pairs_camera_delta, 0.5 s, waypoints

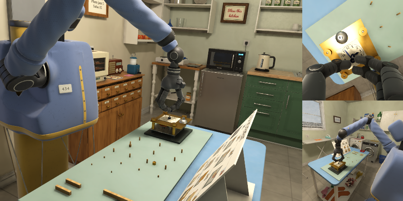R 88 47 1172, -8 96 27, -87 6 -49, 3, tips 0 -15 159, 15 13 161, -15 9 159. Base. Camera 472, 8 -96 -26

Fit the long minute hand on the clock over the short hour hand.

position x=+0 y=+13 z=+6 rotation rx=-1.3 ry=+5.6 rz=+1.9 grip=-3 thumb thumb_x=+0 thumb_y=+2 thumb_z=-1 index index_x=+0 index_y=-5 index_z=-2 middle middle_x=+0 middle_y=+0 middle_z=+0 | base forward=+0 left=+0 turn_left=+0.0
